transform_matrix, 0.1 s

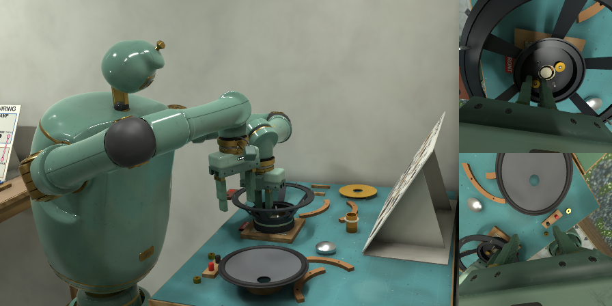R 453 -8 166, 0 0 -100, -39 -92 0, 68. L 418 190 58, 0 0 -100, 100 5 0, 16. Base. Camera 1061 -1049 616, -49 83 -27, 87 49 -7
right matrix: 0.920 -0.392 0.003 0.453 -0.392 -0.920 0.002 -0.008 0.001 -0.003 -1.000 0.166; gripper: 0.068
left matrix: -0.047 0.999 -0.002 0.418 0.999 0.047 0.001 0.190 0.001 -0.002 -1.000 0.058; gripper: 0.016
base: 0.000 0.000 0.000

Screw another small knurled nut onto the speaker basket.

right matrix: 0.920 -0.392 0.002 0.453 -0.392 -0.920 0.002 -0.007 0.001 -0.003 -1.000 0.165
left matrix: 0.343 0.939 0.003 0.419 0.939 -0.343 0.000 0.190 0.001 0.002 -1.000 0.058; gripper: 0.000
